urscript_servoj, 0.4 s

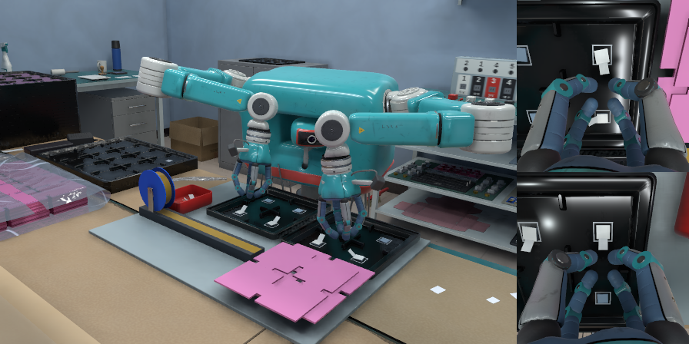R joints 105 32 -82 120 86 -85 -105, 355 -32 808, 20 -4 -98, -80 -58 -14, 21, tips 0 -18 123, 17 0 123, 0 17 123, -18 0 123. L joints 87 62 -72 113 88 -97 -75, 447 250 809, 3 20 -98, 82 56 14, 22, tips 0 18 123, 17 0 123, 0 -18 123, -17 0 123. Torso joints 274. Base. Camera 1293 535 1219, -82 -48 -31, -51 86 2
servoj([1.8331, 0.5631, -1.4279, 2.1003, 1.5069, -1.4748, -1.8348]) # right
rq_move(212) # right
set_thumb([0.000, -0.018, 0.123]) # right
set_index([0.017, 0.000, 0.123]) # right
set_middle([0.000, 0.017, 0.123]) # right
set_ring([-0.018, 0.000, 0.123]) # right
servoj([1.5232, 1.0786, -1.2593, 1.9795, 1.5426, -1.6940, -1.3113]) # left
rq_move(211) # left
set_thumb([0.000, 0.018, 0.123]) # left
set_index([0.017, 0.000, 0.123]) # left
set_middle([0.000, -0.018, 0.123]) # left
set_ring([-0.017, 0.000, 0.123]) # left
set_torso([0.274])
set_base([0.000, 0.000, 0.0000])

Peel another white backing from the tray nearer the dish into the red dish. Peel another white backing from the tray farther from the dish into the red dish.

servoj([1.8328, 0.5624, -1.4279, 2.1021, 1.5065, -1.4747, -1.8296]) # right
rq_move(211) # right
set_index([0.018, 0.000, 0.123]) # right
set_middle([0.000, 0.017, 0.122]) # right
servoj([1.5237, 1.0799, -1.2649, 1.9745, 1.5373, -1.7029, -1.3195]) # left
set_thumb([0.000, 0.017, 0.122]) # left
set_index([0.018, 0.000, 0.123]) # left
set_middle([0.000, -0.017, 0.123]) # left
set_base([0.000, 0.000, -0.0003])
